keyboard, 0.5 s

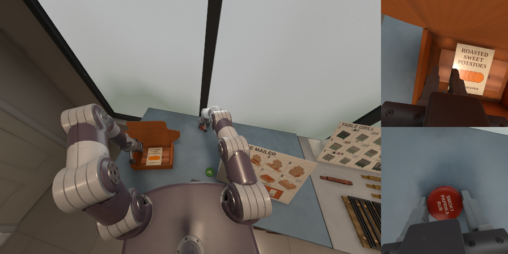R 106 840 639, -2 97 23, 99 -1 14, 57. L -328 740 374, -3 96 28, 100 1 6, 20. Base. Camera 856, 0 80 60, 100 0 0

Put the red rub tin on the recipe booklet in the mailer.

R> r29 x11
